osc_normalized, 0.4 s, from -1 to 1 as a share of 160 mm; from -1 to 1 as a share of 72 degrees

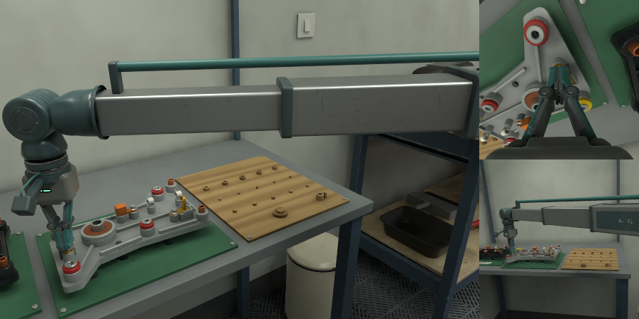R 871 -509 79, 0 -1 -100, 88 -48 0, 0. Base. Camera 916 139 464, -50 -78 -38, -84 54 -1

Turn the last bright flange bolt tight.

[-0.001, -0.005, 0.000, -0.004, 0.001, -0.703, 1.00, 0.000, 0.000, 0.000]
